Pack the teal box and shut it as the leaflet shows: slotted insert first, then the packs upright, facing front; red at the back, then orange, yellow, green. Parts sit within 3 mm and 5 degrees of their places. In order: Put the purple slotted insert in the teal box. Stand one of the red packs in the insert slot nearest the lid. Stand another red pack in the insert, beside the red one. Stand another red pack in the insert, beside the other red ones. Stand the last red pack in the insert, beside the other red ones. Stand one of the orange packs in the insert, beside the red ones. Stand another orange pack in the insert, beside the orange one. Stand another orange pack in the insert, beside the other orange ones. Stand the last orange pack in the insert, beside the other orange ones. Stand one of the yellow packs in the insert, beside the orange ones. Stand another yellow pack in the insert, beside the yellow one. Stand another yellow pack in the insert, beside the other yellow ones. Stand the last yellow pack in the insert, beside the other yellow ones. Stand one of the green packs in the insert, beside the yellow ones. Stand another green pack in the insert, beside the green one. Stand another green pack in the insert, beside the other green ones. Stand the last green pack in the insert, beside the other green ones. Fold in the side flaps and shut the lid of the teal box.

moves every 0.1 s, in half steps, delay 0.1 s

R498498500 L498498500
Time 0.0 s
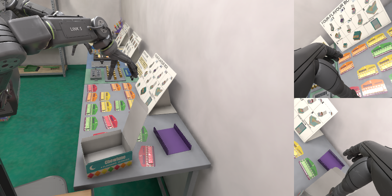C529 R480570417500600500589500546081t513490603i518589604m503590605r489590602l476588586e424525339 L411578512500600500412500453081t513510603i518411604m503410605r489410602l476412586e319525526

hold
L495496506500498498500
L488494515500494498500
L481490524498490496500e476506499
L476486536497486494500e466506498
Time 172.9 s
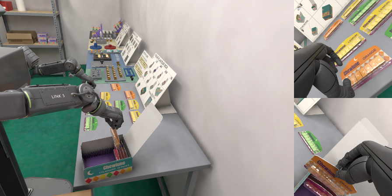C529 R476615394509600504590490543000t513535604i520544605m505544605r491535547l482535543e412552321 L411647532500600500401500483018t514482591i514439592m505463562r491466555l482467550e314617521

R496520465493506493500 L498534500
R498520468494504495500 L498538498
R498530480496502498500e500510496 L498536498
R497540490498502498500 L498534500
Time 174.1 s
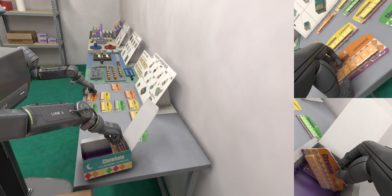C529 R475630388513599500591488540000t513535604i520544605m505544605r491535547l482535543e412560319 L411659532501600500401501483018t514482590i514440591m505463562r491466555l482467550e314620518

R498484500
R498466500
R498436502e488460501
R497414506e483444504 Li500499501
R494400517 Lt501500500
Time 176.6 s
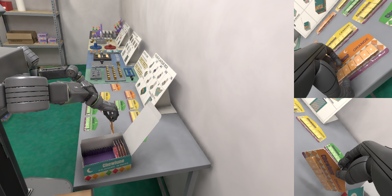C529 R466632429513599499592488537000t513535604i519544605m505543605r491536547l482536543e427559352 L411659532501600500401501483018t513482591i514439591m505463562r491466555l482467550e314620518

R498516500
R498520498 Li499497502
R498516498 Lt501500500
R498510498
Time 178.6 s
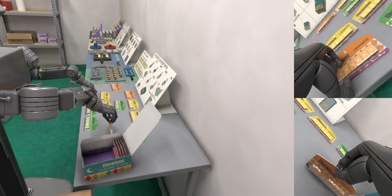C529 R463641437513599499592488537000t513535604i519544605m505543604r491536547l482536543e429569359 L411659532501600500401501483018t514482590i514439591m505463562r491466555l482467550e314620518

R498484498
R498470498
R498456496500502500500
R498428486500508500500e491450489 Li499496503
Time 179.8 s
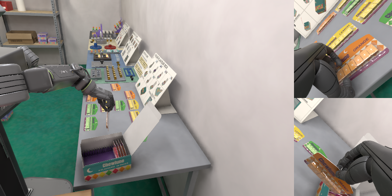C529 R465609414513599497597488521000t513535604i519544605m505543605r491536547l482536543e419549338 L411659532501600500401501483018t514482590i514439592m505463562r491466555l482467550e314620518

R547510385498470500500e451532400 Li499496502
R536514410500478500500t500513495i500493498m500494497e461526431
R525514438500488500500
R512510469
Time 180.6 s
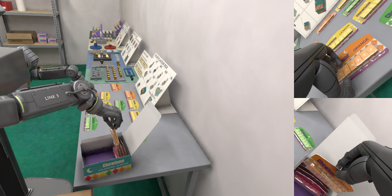C529 R476611389513599499591488539000t512534604i520544605m506543605r491536547l482536543e410556317 L411659532501600500401501483018t514482590i514439592m505463562r491466555l482467550e314620518

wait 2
R498498502
hold
R500498502
R500500502
hold
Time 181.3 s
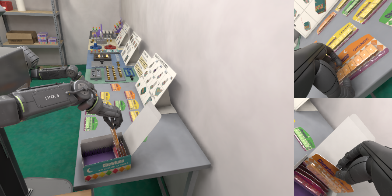C529 R476611389513599499591488539000t512534604i519544605m506543605r491536547l482536543e410556317 L411659532501600500401501483018t514482590i514439592m505463562r491466555l482467550e314620518

hold
Li499496501
R496508502494500499500
R493526505486502498500
R491540509480502498500
R491542509478504498500
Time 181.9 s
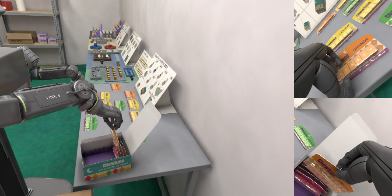C529 R475613390513599496591489539000t512534604i519544605m506543605r491536547l482536543e411556318 L411659532501600500401501483019t514482590i514438591m505463562r491466555l482467550e314620518

R493540507484502498500 Li499498502
R496542504
R498546500e511518509 L496502500
R498546500 Lt499500500
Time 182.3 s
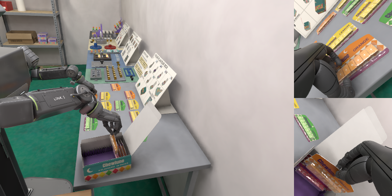C529 R474621391514598486592492539000t512534604i519544605m506543605r491536547l482536543e415558323 L411659532501600500401501483019t514482590i514438591m505463562r491466555l482467550e314620518

R498540500 Li499499502
R498530500
R498520500
R498510500
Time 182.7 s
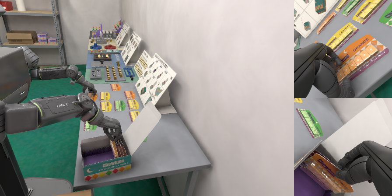C529 R474629391514598486592492539000t512534604i519544605m506543605r491536547l482536543e416561323 L411659532501600500401501483019t514482590i514438592m505463562r491466555l482467550e314620518

Rt501513495m499493496
Li500500501
hold
hold
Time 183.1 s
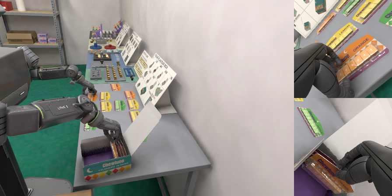C529 R474630391514598486592492539000t513534604i519544605m505543605r491536547l482536543e416562324 L411659532501600500401501483019t513482590i514438592m505463562r491466555l482467550e314620518

R498502500 Lt501495500i501505500
R498508500498498500500 Li501506500
R498516500
R496522500 Li500505500
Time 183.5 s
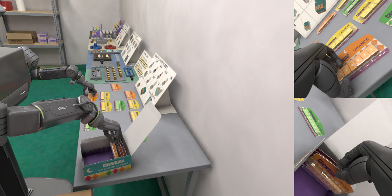C529 R475631391514598485592492539000t513534604i519544605m505543605r491536547l482536543e416563324 L411659532500600500401501483013t514478591i514443591m505463562r491466555l482467550e314620518

R498528500 Lt499504500i500505500
R498528500 Li500505500
R498520500 Li501504500
Lt500499500i500500501
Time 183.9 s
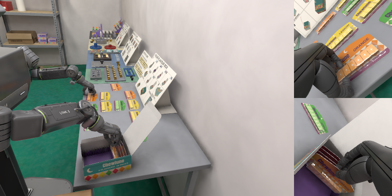C529 R474636391514598485592493540000t512534604i519544605m505543605r491536547l482536543e417565324 L411659532500600500401500483012t514481590i515448591m505463562r491466555l482467550e314620518

Lt501495499i501502499m500500499r500500499l500500499
Lt501492498i501505497m500500497r500500497l501500498
Lt501492498i501506497
Li501508497m500500497l501499498
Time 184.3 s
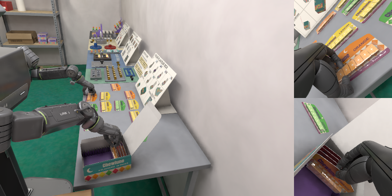C529 R474637391515598485592492540000t512534604i519544605m505543605r491536547l482536543e417566324 L410659532500600500401500483009t514477590i516448591m505463560r491466553l482467549e314620518

Lt501493498i501509497m500500497r500500498l501500498
R500500498 Lr500500498l500500498
R500500496 Lt501493497m500500497r500500498l500500498
hold
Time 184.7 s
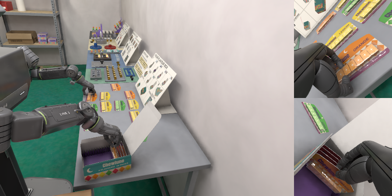C529 R474637391515598485591492540000t513534604i519544605m505543605r491536547l482536543e417566324 L410659532500600500401500483008t514477591i515448591m505463557r492466551l482467546e314620518

Lm500500498r500500498l500500498
Lm500500498
hold
Lm500499498r500499498l500499499
Rt501507498i499497499m500497499 L498492500
R498500500t499500500i500499500m500499500 L498474500
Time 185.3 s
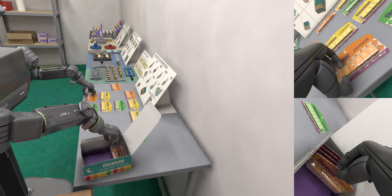C529 R475637390515598485592492540000t513534604i519544605m505543605r491536547l482536543e417566324 L410659532500600500401500483009t514477591i515448592m505463553r492466549l482467544e314620518

R498502500t500499500i500501500m500501500 L503442494500502498500
Rt500499500i500502500m500502500 L510408481501506494500
R498496498t500499500i500503500m500502500 L518396462504518486500
R498488498t500498500i500503500m500503500 L529408443505534476500
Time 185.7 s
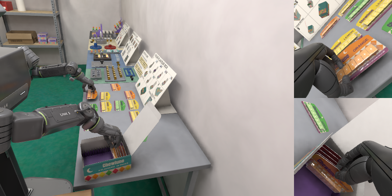C529 R475637391514598485592493540000t513532605i519545605m505545605r491536547l482536543e417567324 L411650531501600500401501484009t515476591i515448592m505462552r492465548l482466543e314618520

R496476502t500494500i500507500m500507500r500500501l500498502e496482498 L536428428504546466500
R493464505t500494500m500507500r500498505l500499503e496476500 L541446420503550458500
R488448521502500500500r500499504l501498504e499468508 L543456418499550454500
R479430542504500500500l500499502e502458518 L543464418493550451500
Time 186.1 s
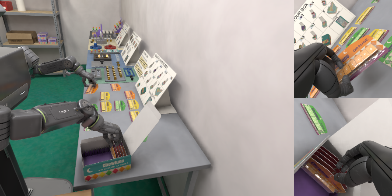C529 R474633391515598485592492540013t512527605i519552605m505552605r491535550l481534545e417563324 L419635518523597500403523512009t515476591i515448592m505462552r492465548l482466543e316618521

R468416567506500503500t500499500m500501500r500499503l500500501 L546468417490546449500
R460410586510500503500i500501500l500500501 L546472415484540446500
R453412597511500505500t500501500i500499500m500499500r500499503 L548474411480530443500
R450416601513498508500l501500501e512454556 L549474407476518443500
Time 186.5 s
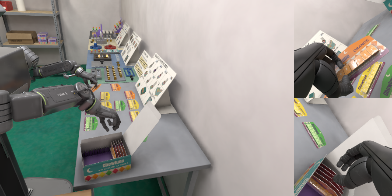C529 R469618404513599489592492539015t512526604i519553605m505553605r492534554l482533547e418555331 L429629502550585484422552535009t515476591i515448592m505462552r492465548l482466543e319624518

R448420605513498508500l501500501e511452564 L549476403476502441500t499494497i502510495r500499499l500499499
R448422607513500508500l500500501 L545476402476486441500
R448426605513500506500l500500501 L541478402478472443500
R450432601511500505500l500500501 L537478402480462447500
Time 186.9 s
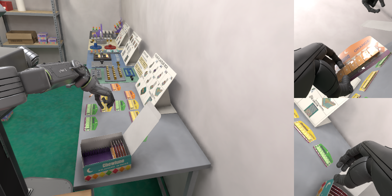C529 R461605421509599496592493539013t512527604i519552605m505552605r492533555l482533548e420548340 L438625487573564475443577528009t514476591i515448592m505462552r492464547l482465542e322634508

R458444584510498503500 L535478401484454450500
R469458563e500476552 L533476403489450452500
R480474538 L529478405493446455500
R488486519502500500500 L525478404497446457500
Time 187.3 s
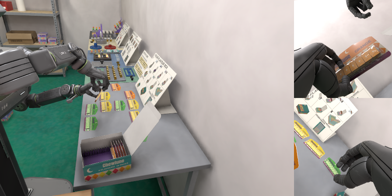C529 R453594438507600502592493539013t512527605i519552605m505552605r491533555l482533549e421542353 L446620469595532496468595505009t514476591i515448592m505462552r492464547l482465542e327648473

L519478402500446462500e556518432
L515476401504448464500e572518448
L506478410503454470500e573516462
L498482429504466478500e561512477
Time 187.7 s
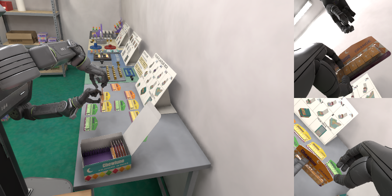C529 R452593440507600502592493539013t512527605i519552605m505552605r492533555l482533549e421542354 L450616455596511526489599499009t513476591i515448592m505462552r492464547l482465542e334650464

L493486455504478486500e542506489
hold
hold
R498500500
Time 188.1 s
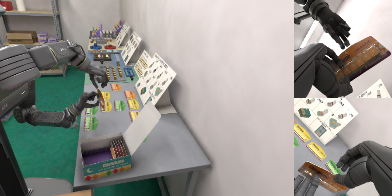C529 R452593440507600503592493539013t512527605i519552605m505552605r492533555l482533549e421542354 L449613445591500542499600500009t513476591i515448592m505462552r492464547l482465542e343652460

hold
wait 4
R496498502
hold
hold
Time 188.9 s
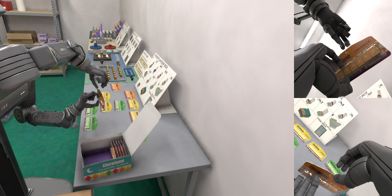C529 R452593440507600503592493539013t512527605i519552605m505552605r492533555l482533549e421542354 L449613445591500542499600500009t513476591i515448592m505462552r492464547l482465542e343652461

hold
R502510498502492504500
R504522498505486507500
R504532498505486507500
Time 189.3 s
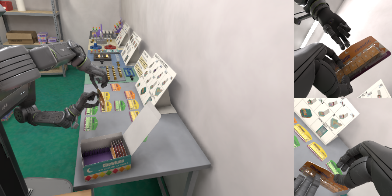C529 R452594440505600503591494541013t512527605i519552605m505552605r492533555l482533549e421542354 L449613446591500542500600500009t513476591i515448592m505462552r492464547l482465542e343652461

R500532498504490504500
R498524500
R498516500t500503500i500497500m500497500
R498510502t500505500i501495500m500495500
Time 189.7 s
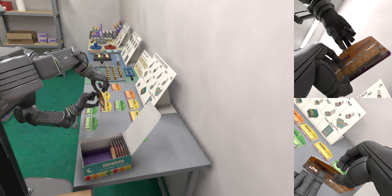C529 R452600440502600506589496546012t512527605i519551605m505552605r492533555l482533549e423547351 L449613445591500542499600500009t513476591i515448592m505462552r492464547l482465542e343652461

R498508500t500505500i500495500m500495500
Rt500505500i500495500m500495500
Rt500505500i500495500m500495500
Rt500505500i500495500m500495500
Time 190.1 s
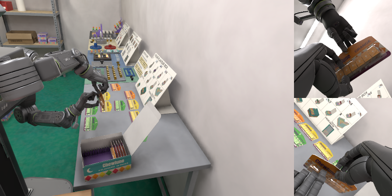C529 R452601440502600506589496546001t513533605i520546606m505546605r492533555l482533549e423548351 L449613445591500542499600500009t513476591i515448592m505462552r492464547l482465542e343652461

Rt500504499i499498499m500498499
Rt501509496i498496497m499497497r500501498l501500499 L498498500e522508533
Rt502515493i498493496m499494496r500500497l501500498 Le544510569
Le566508592
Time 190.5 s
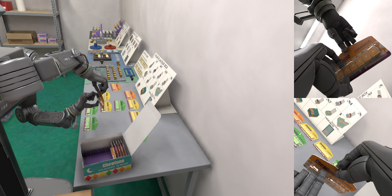C529 R452601440502600506589496546000t512534604i519544606m505544605r492534554l482533549e423548351 L449613445591500542500600500009t513476591i515448592m505462552r492464547l482465542e344652462

Ri499492497m500493497r500500498l500500498 Le576500597
Rr500500498l500500498 L498500500500500500500t500496498i501506496e575494585
R496498498r500500498 L498500496t500499499i500502499e550494552
R497498494 L495500491t500501500i500499500e524496519
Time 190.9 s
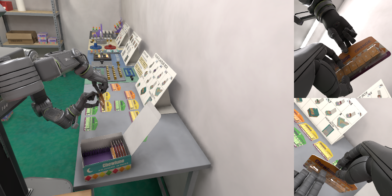C529 R452601440502600505589496546000t513535604i521544605m506544605r492533551l482533546e423548351 L449613445591500542500600500009t513476591i515448592m505462552r492464547l482465542e358652481

Rr500500498l500501498 L489498491t500502500i500499500
L477498487t500503500i500498500
L460500483t500503500i500498500
R498500496r500501498l500501499 L445506488t499506500i499492499m500501502r500500501l500500501
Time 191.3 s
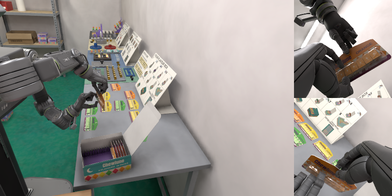C529 R452601439502600506589496546000t513535604i521543605m506544605r492533549l482534544e423548351 L447613443591500542500600500012t513479591i515446592m505462552r492464547l482465542e358652481

R502502480 L440518515500504502500t500503500i499493499m500500505r500501505l500501502e461492542
R509508459 L450532547497512506500m500500506r500501504l501502505e460480584
R518516428500502498500 L474542570496528518500i500499500m500500505l500501503e462462624
R527524400498504496500 L495544578493544529500m500500504r500502503
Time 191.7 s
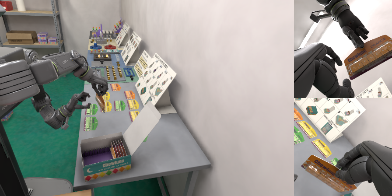C529 R454602434502600506589495546000t513535604i521543605m506544605r492534548l482535543e422549347 L438617447593503537497600499019t513482591i514439591m505463558r492465551l482467546e350651488

R534528379498508496500r500501499l500500499e469520402 L509540578494552536500m500501504r500502503l500500501
R537532367498510496500e461524399 L516534574495556540500t501500500
R539532366498510496500e455528400 L518530570499556542500l501500501
R541534368499510494500e454534410 L518528570503554545500r500499501l500500501
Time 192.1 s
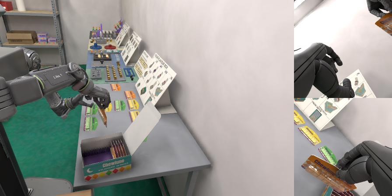C529 R461608410506600505591493541000t513535604i521543605m506544605r492535547l481535543e415554326 L440626462596529500471596502019t514482591i514439592m505464562r492467554l482467547e346631523

R546534376497510494500e456532425 L516528572507548547500l500500501
R546532395498508496500e464528444 L514528576510544551500l500500501
R543526426498506498500 L509530580516534556500r500500501l501501502
R535518456 L505530583520524559500l500500501
